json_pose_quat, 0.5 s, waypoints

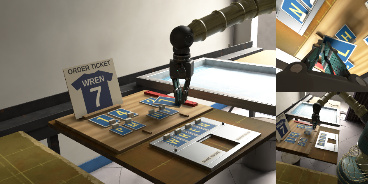R 697 -306 80, 4 -6 -100, 100 -4 4, 9. Base. Camera 412 830 471, 36 -88 -30, -93 -36 -5
{"arm": {"position": [0.697, -0.306, 0.080], "rotation": [0.033, 0.720, 0.693, -0.007], "gripper": 0.009}, "base": [0.000, 0.000, 0.000]}

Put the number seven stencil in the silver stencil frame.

{"arm": {"position": [0.563, -0.171, 0.082], "rotation": [0.036, 0.841, 0.540, -0.015], "gripper": 0.000}}
